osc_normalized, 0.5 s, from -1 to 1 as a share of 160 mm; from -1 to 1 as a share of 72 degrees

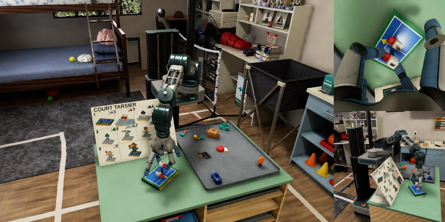R 619 -240 78, 0 0 -100, -92 -39 0, 34, tips 0 -26 157, 98 0 156, 0 27 157, -98 0 155. Base. Camera 1481 -499 839, -84 27 -47, 31 95 0

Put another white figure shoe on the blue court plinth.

[0.006, 0.001, -0.071, 0.001, 0.002, 0.015, 0.77, 0.000, 0.000, 0.000, 0.000, 0.000, 0.000, 0.000, 0.000, 0.000, 0.000, 0.000, 0.000, 0.000, 0.000, 0.000]
